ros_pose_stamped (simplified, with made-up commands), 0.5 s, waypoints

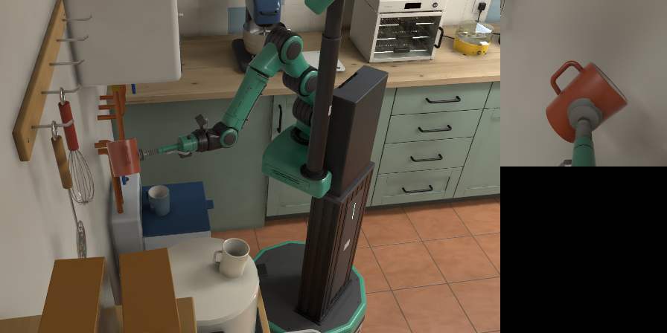R 283 597 540, 45 89 3, 84 -43 32, 0. Camera -643 1402 1419, 44 -66 -61, -82 -58 3
pose: {position: {x: 0.2834, y: 0.5975, z: 0.5404}, orientation: {x: -0.524, y: -0.459, z: -0.664, w: 0.272}}
gripper: {position: 0.0000}

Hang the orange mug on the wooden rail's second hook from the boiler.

pose: {position: {x: 0.2300, y: 0.6420, z: 0.7195}, orientation: {x: -0.622, y: -0.309, z: -0.647, w: 0.313}}
